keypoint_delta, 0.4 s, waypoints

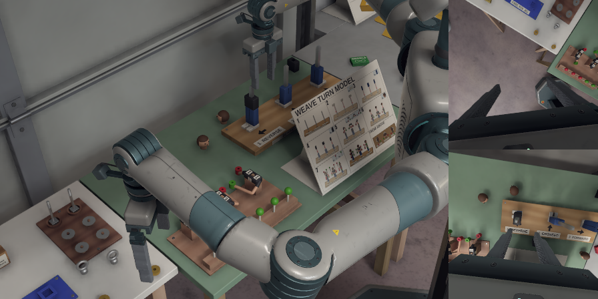R 70 1146 1677, 0 100 1, 74 0 67, 59. L -186 977 842, 0 100 0, 17 0 99, 128. Base. Camera 1357, -3 65 76, 100 5 0

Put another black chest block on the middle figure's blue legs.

R633621483496499497506499500 L501499501499501499499501499 B500500500
